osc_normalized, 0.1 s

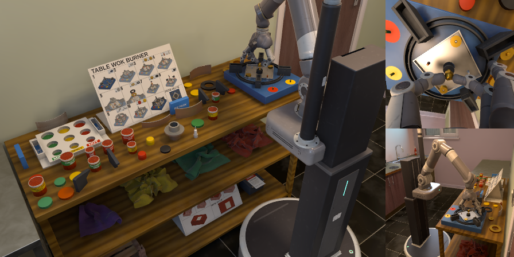R 579 -152 107, 0 0 -100, 97 23 0, 14, tips 0 -22 158, 30 94 176, 0 16 160, -30 95 176. Base. Camera -755 1002 1010, 70 -39 -60, -51 -86 -4

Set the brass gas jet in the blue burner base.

[0.000, 0.000, -0.012, -0.013, 0.005, 0.002, 1.00, 0.000, 0.000, 0.000, 0.000, 0.000, 0.000, 0.000, 0.000, 0.000, 0.000, 0.000, 0.000, 0.000, 0.000, 0.000]
